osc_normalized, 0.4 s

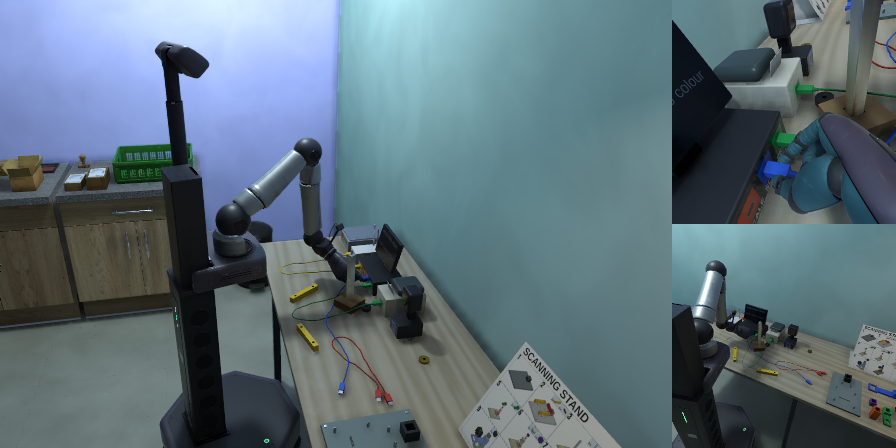R 517 -90 39, 72 -17 -67, -25 -97 -2, 1, tips 13 39 123, 15 64 126, 7 45 63, -10 44 56, -22 42 51. Base. Camera -430 -1578 1096, 44 79 -43, 88 -48 2

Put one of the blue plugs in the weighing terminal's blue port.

[-0.103, 0.021, 0.091, -0.043, -0.043, -0.012, 0.59, -0.002, -0.149, 0.022, -0.011, 0.142, 0.007, 0.000, 0.003, 0.018, 0.002, -0.011, 0.018, 0.005, -0.012, 0.009, 0.000, 0.000, 0.000]
